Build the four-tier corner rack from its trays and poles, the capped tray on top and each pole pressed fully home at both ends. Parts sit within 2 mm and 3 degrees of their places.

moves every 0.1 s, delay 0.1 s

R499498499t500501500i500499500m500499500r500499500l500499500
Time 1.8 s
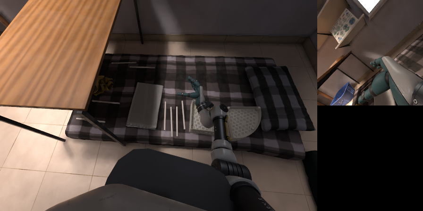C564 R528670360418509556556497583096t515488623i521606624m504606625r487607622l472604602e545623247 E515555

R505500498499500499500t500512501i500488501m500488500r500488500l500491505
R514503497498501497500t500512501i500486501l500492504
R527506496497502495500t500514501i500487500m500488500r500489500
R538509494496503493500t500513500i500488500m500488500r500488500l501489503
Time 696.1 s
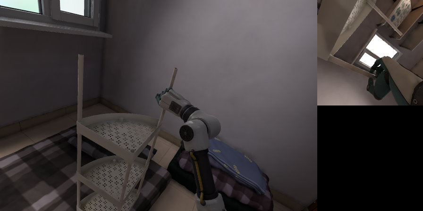C527 R523559389499500600401489499000t513536605i519557608m506544565r491541558l480538554e565608282 E471501

R500504501
R500502501
hold
hold
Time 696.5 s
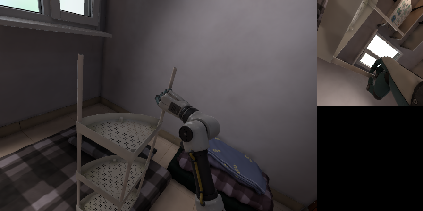C527 R524559389499501600401489499000t514536605i519557608m506544565r491541558l480538554e565607281 E471501

hold
hold
hold
R500503500
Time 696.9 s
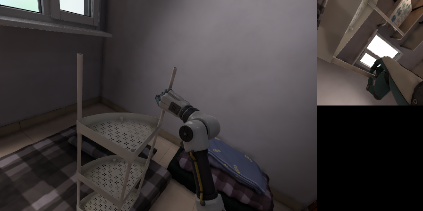C527 R524559389499501600401489499000t514536605i519557608m506544565r491541558l480538554e565607281 E471501

hold
hold
R500497500
R500492500
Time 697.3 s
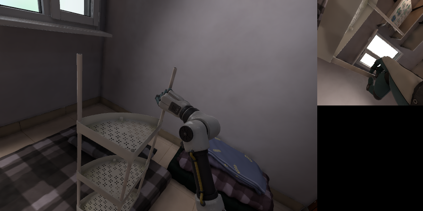C527 R524559389499501600401489499000t514536605i519557608m506544565r491541558l480538554e565607281 E471501

R500487500
R500483499
R500483498
R499485498
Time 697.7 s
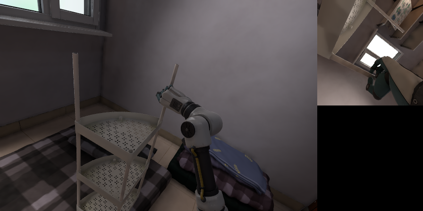C527 R524554389499502600401490499000t515536605i519557608m506544565r491541558l480538554e564604283 E471501

R499489499
hold
hold
hold
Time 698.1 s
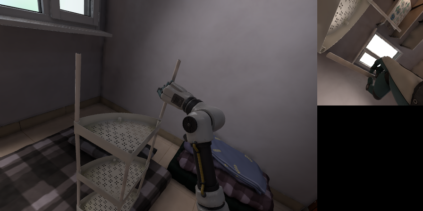C527 R524551389499501600401490499000t516536605i519557608m506544565r491541558l480538554e563603284 E471501

hold
hold
R499499499
hold
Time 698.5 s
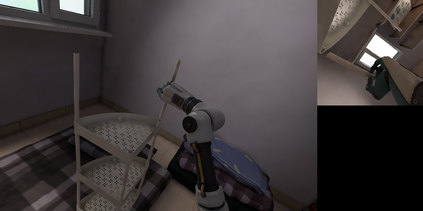C527 R524551389499501600401490499000t516536605i519557608m506544565r491541558l480538554e563603284 E471501

hold
hold
hold
hold
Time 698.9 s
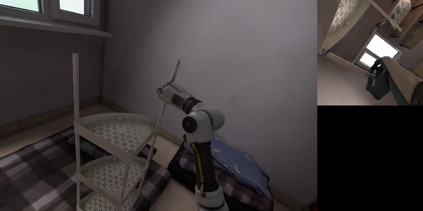C527 R524552389499501600401490499000t516536605i519557608m506544565r491541558l480538554e563603284 E471501

hold
hold
hold
R500498502497500500500
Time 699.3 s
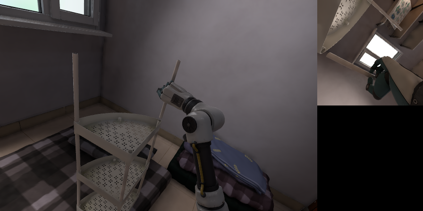C527 R524552389499501600401490499000t516536605i519557608m506544565r491541558l480538554e563603284 E471501

R499498505493500500500
R499498507490500500500
R499499509488500500500
R500499510488500499500
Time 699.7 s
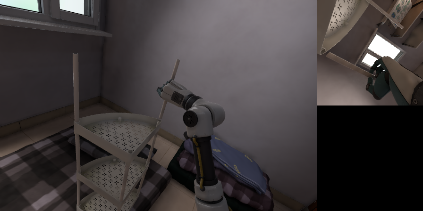C527 R524552392499512599401490500000t516536605i519557608m506544565r491541558l480538554e560599288 E471501

R499498509488500499500
R499498509488500500500
R499498510488500500500
R500499510488500499500
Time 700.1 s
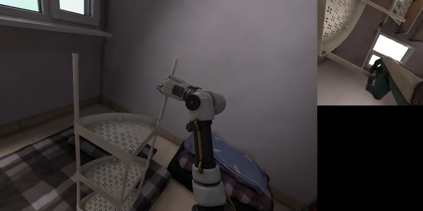C527 R523553396499529596401490502000t516536605i519557608m506544565r491541558l480538554e555590293 E471501

R500498510488500499500
R500498510488500500500
R499499509488500500500
R499499508489500500500
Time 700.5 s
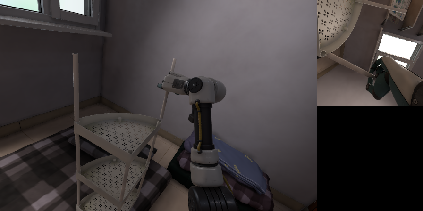C527 R524554401499545589400491503000t516536605i519557608m506544565r491541558l480538554e550580298 E471501

R499498506491500499500
R500498503
hold
R500498499
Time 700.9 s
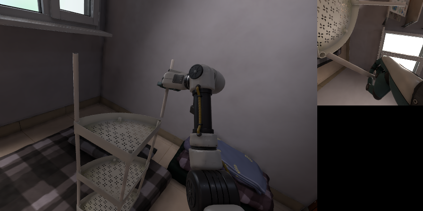C527 R523555403499554584400492504000t516536605i519557608m506544565r491541558l480538554e548574299 E471501

hold
R499499499
R499505500
R498511502
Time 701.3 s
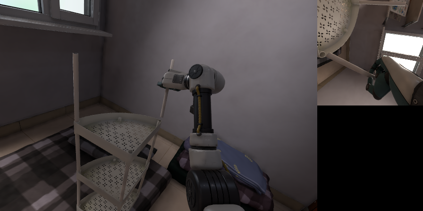C527 R523556403499554584400492504000t516536605i519557608m506544565r491541558l480538554e548574299 E471501

R499511502
R499508500
R500504498
R499503498
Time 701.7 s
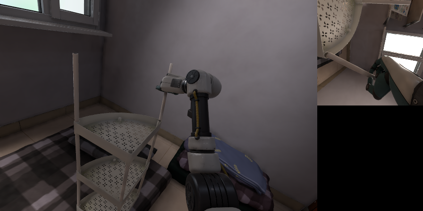C527 R523560404499554584400492504000t516536605i519557608m506544565r491541558l480538554e549577298 E471501

R499500500
R499499502
R500498503
R500499502501500500500
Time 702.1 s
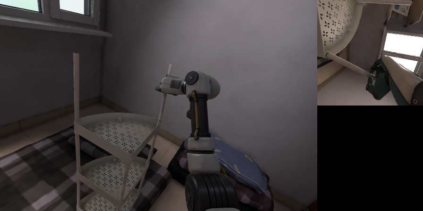C527 R523561405499554584400492504000t515536605i519557608m506544565r491541558l480538554e548576299 E471501

R500497497504500500500
R500496491508500500500
R500494487510500500500
R500494486512500500500
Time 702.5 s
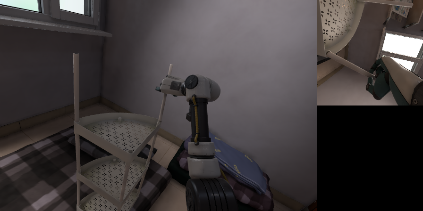C527 R523560403499546589400492504000t515536605i519557608m506544565r491541558l480538554e550582297 E471501

R500494485512500500500
R500495485512500500500
R500496485512500501500
R500497485512500501500
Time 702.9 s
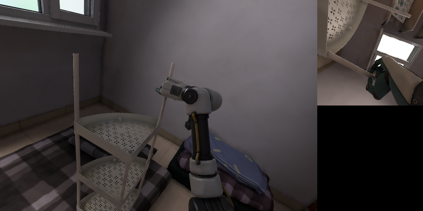C527 R523558398499530595400491502000t515536605i519557608m506544565r491541558l480538554e555592292 E471501

R500497485512500500500
R500498487510500500500
R500499488509500500500
R500500488509500500500
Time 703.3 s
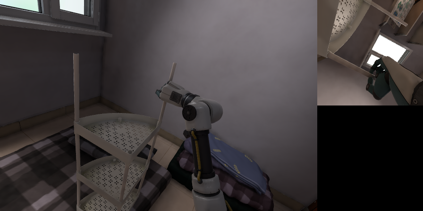C527 R523556393499516599400490501000t515536605i519557608m506544565r491541558l480538554e560600287 E471501

R499500489508500500500
R499501491506500500500
R500501493505500500500
R500501495
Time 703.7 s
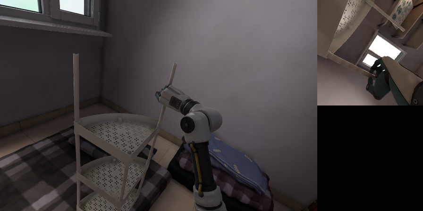C527 R523556389499506600400490500000t515536605i519557608m506544565r491541558l480538554e563605284 E471501

hold
hold
R500501500500500500500
hold
hold
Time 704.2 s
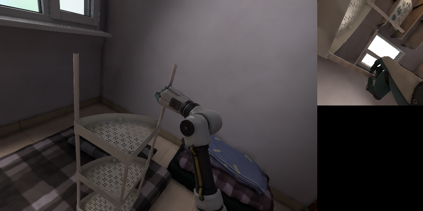C527 R523556389499505600400490500000t515536605i519557608m506544565r491541558l480538554e563605283 E471501

R500502499500500500500
R500502498501500501500
R501503497501500501500
R501504498501500501500
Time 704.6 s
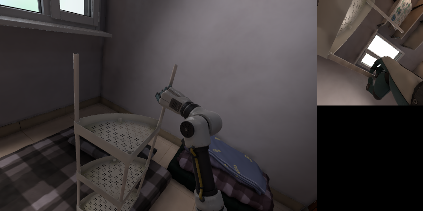C527 R523556388499503600401489500000t515536605i519557608m506544565r491541558l480538554e564606282 E471501

R500505498501500501500
R500506498501500501500
R500508499
R500510500
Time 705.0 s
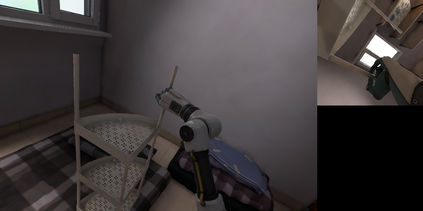C527 R524557387499501600401488499000t514536605i519558608m506544565r491541558l480538554e566608281 E471501

R500512501
R500514501
R500514502
R500515502
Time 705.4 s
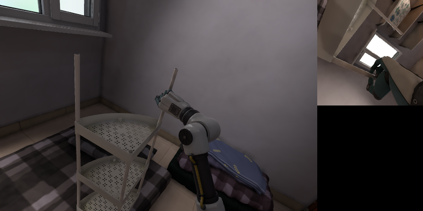C527 R524559387499500600401487499000t513536605i519558608m506544565r491541558l480538554e566609280 E471501

R499515502
hold
R499508501
R500505501
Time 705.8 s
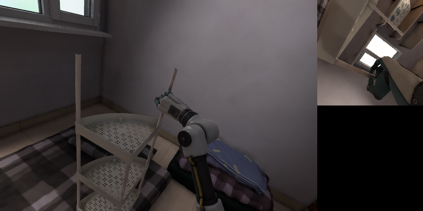C527 R523561388499500600401487499000t513536605i519558608m506544565r491541558l480538554e566609280 E471501

hold
hold
hold
R499500500
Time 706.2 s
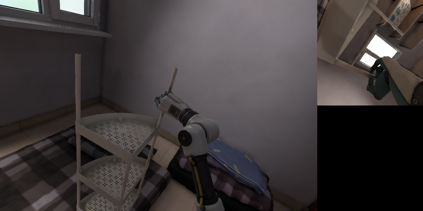C527 R524561388499501600401487499000t513536605i519558608m506544565r491541558l480538554e566609280 E471501

R499495500
R499490500
R500486499
R500483498
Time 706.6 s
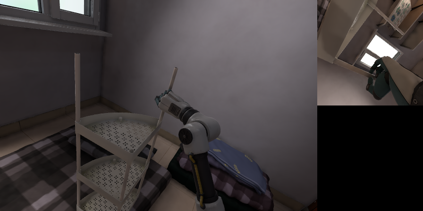C527 R524559387499502600401488500000t515536605i519558608m506544565r491541558l480538554e565607281 E471501

R500485498
hold
hold
R500498499
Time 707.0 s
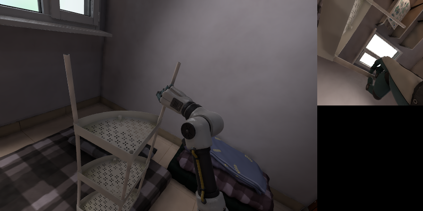C527 R524555387499502600401488499000t516536605i519558608m506544565r491541558l480538554e565606282 E471501

hold
hold
R499498503497500500500
R499497506493500500500
R499497508490500499500
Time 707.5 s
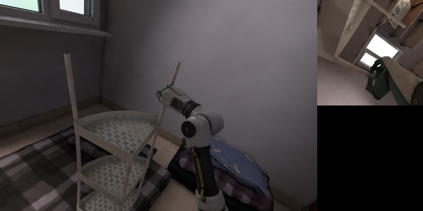C527 R524555389499506600401488500000t516536605i519558608m506544565r491541558l480538554e564604284 E471501

R499497509488500499500
R499497510487500500500
R499497510488500500500
R499497510488499499500
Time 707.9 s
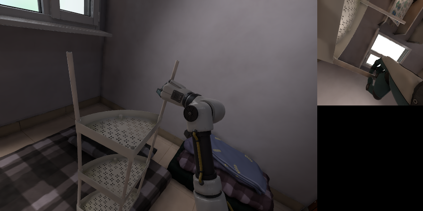C527 R524555393500523597401489502000t515536605i519558608m506544565r491541558l480538554e559597289 E471501

R499497511488499499500
R499496511488500499500
R500497510487500500500
R500496510487500500500
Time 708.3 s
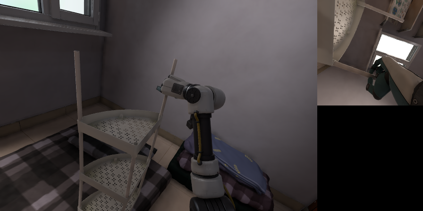C527 R523555398499540592401490503000t515536606i519557608m506544565r491541558l480538554e553587295 E471501

R499497510488500500500
R499496509489500499500
R499497507491500499500
R499496502495500500500l499499501
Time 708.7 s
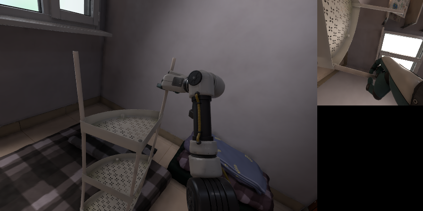C527 R523555402500553585400492504000t515535606i519558609m506544565r491541558l480538554e549576298 E471501

hold
R500498498498500501500l498499502
hold
Rl500500501
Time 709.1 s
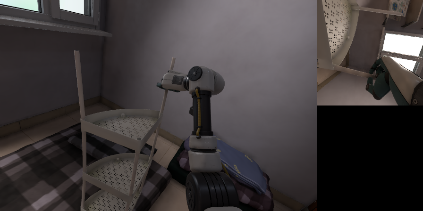C527 R523556402499555584400492504001t516535606i519558609m506544565r491541558l477537555e548575299 E471501

Rl502501499
hold
R500496498l502501498
Rl502501498
R500496498l502501498
hold
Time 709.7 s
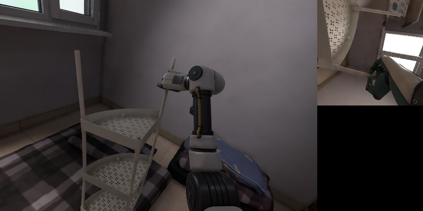C527 R523555402499554584400492504001t516535607i519557609m506544565r491541558l480539554e548575299 E471501

Rl500499500
hold
E505508
E519531
E537561
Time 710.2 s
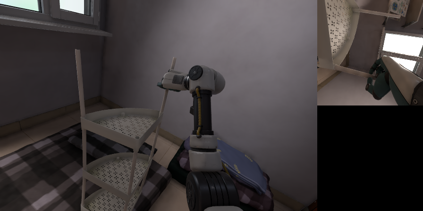C528 R525555402500554584400492505001t516535607i519557609m506544565r491541558l480538553e549575298 E472502

E550582
E551582
E537560
hold
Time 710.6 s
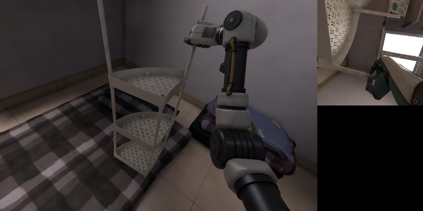C548 R554547398515554583403492522001t516535607i519557609m506544565r491541558l480538553e560567291 E483519

hold
hold
hold
hold
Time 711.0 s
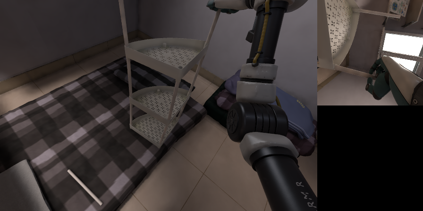C553 R561546396518554582404492526001t516535607i519557609m506544565r491541558l480538553e562565290 E485524

hold
E500499
E491485
E475458
E456427
E443406
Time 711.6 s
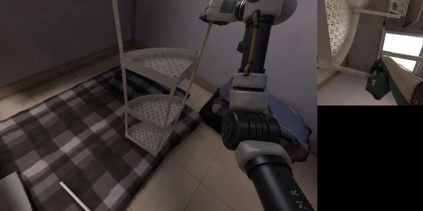C544 R549549398512554583402492519001t516535607i519557609m506544565r491541558l480538553e558568293 E481516

E443406
E456427
hold
hold
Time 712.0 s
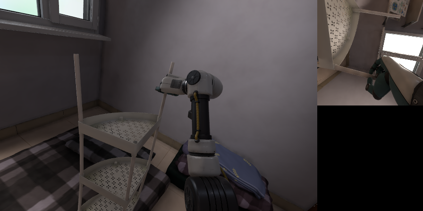C523 R518557403496554584400492501001t516535607i519557609m506544565r491541558l480538553e546577300 E469497

hold
hold
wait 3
R499498496
R499499494
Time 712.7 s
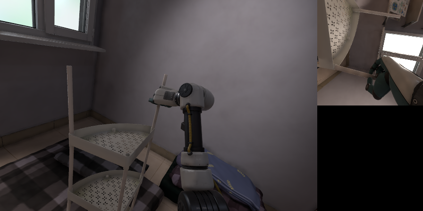C521 R516558403495554584400492500001t516535607i519557609m506544565r491541558l480538553e546578301 E468495

R499500493500500501500
R500501493
R501502493501500501500
R502502494l499500502
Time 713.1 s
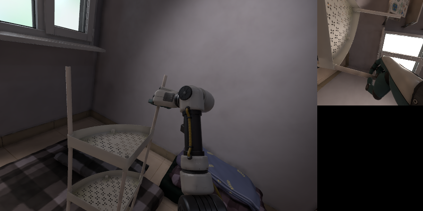C521 R515559401495553584400492500001t516535607i519557609m506544565r491541558l480538553e547581300 E468495

R502502495501500501500l498500502
R502501496501500501500l499500501
R503503496502500501500
R503502495l502500499
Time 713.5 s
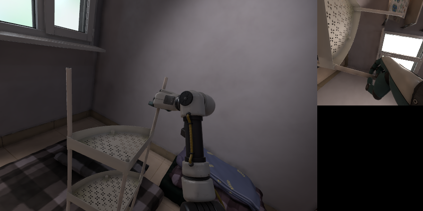C521 R516560399495552585400491499001t516535606i519557609m506544565r491541558l478538555e549585299 E468495

R503502495502500501500
R502501495
R501501497501500500500
hold
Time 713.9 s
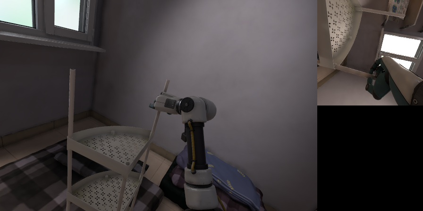C521 R517562398494549587401490499001t516535606i519557609m506544565r491541558l479538554e552588298 E468495

hold
hold
hold
hold
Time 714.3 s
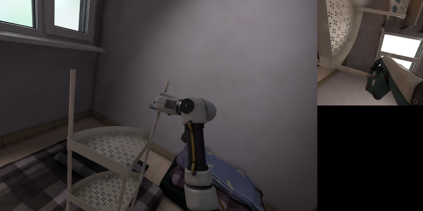C521 R517562398494549587400490499001t516535606i519557609m506544565r491541558l479538554e552588298 E468495

hold
hold
hold
hold
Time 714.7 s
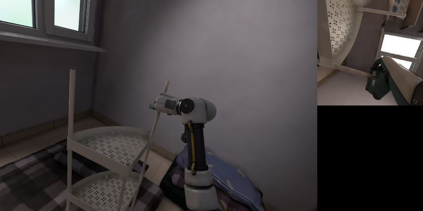C521 R517562398494549587400490499001t516535606i519557609m506544565r491541558l479538554e552588298 E468495

hold
hold
hold
R501498496501500500500
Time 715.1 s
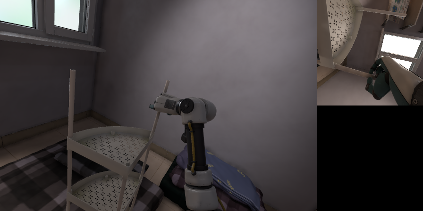C521 R517562398494549587400490499001t516535606i519557609m506544565r491541558l479538554e552588298 E468495

R502498495502500500500
R502499494503500500500
R502499494
R502499494502500500500
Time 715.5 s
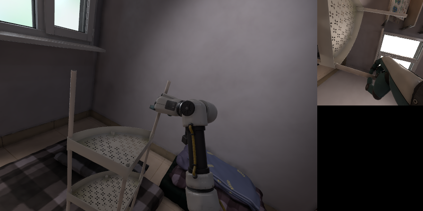C521 R518562397494546588400490499001t516535606i519557609m506544565r491541558l479538554e554591296 E468495

R502499494502500500500
R501499494502500500500
R501500494502500500500
R501502496
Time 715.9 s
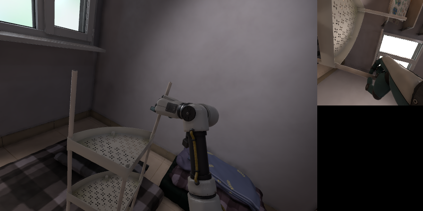C521 R519562395494544590400490498001t516535606i519557609m506544565r491541558l479538554e556593295 E468495

R501504498
R500506499500500499500
R500508499
R499510499
